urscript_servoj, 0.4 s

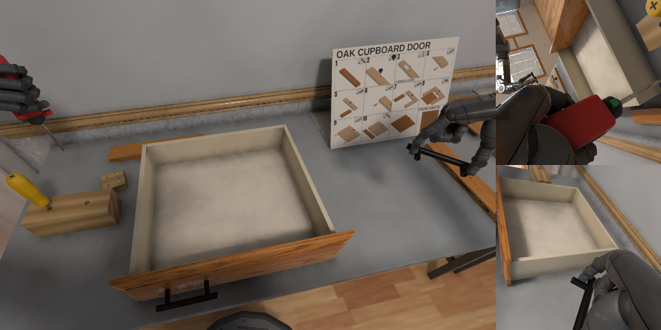R joints 75 70 -57 92 -58 87 143, 411 -320 250, -24 14 -96, 41 91 3, 57, tips 16 -5 124, 15 90 125, 7 45 63, -11 43 56, -22 42 51. L joints 95 80 -77 71 -42 92 28, 463 463 314, 74 -37 -56, 57 78 25, 15, tips 21 -32 123, 24 -74 126, 5 -49 112, -10 -37 102, -21 -40 100. Torso joints 296. Base. Head 5 48. Camera 88 7 582, 64 6 -77, 9 -100 0
servoj([1.3050, 1.2204, -1.0010, 1.5971, -1.0169, 1.5229, 2.4955]) # right
rq_move(103) # right
set_thumb([0.016, -0.005, 0.124]) # right
set_index([0.015, 0.090, 0.125]) # right
set_middle([0.007, 0.045, 0.063]) # right
set_ring([-0.011, 0.043, 0.056]) # right
set_little([-0.022, 0.042, 0.051]) # right
servoj([1.6624, 1.3948, -1.3478, 1.2455, -0.7349, 1.6053, 0.4808]) # left
rq_move(216) # left
set_thumb([0.021, -0.032, 0.123]) # left
set_index([0.024, -0.074, 0.126]) # left
set_middle([0.005, -0.049, 0.112]) # left
set_ring([-0.010, -0.037, 0.102]) # left
set_little([-0.021, -0.040, 0.100]) # left
set_torso([0.296])
set_base([0.000, 0.000, 0.0000])
set_head([0.0865, 0.8383])

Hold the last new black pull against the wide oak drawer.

servoj([1.3066, 1.2192, -1.0012, 1.5981, -1.0184, 1.5240, 2.4978]) # right
rq_move(143) # right
set_thumb([0.016, 0.024, 0.125]) # right
set_index([0.017, 0.063, 0.124]) # right
set_little([-0.021, 0.041, 0.051]) # right
servoj([1.6637, 1.3947, -1.3472, 1.2436, -0.7359, 1.6086, 0.4821]) # left
rq_move(253) # left
set_thumb([0.019, -0.056, 0.114]) # left
set_index([0.023, -0.063, 0.125]) # left
set_middle([0.005, -0.043, 0.107]) # left
set_ring([-0.010, -0.032, 0.095]) # left
set_little([-0.020, -0.039, 0.099]) # left
set_base([-0.005, -0.008, -0.0760])
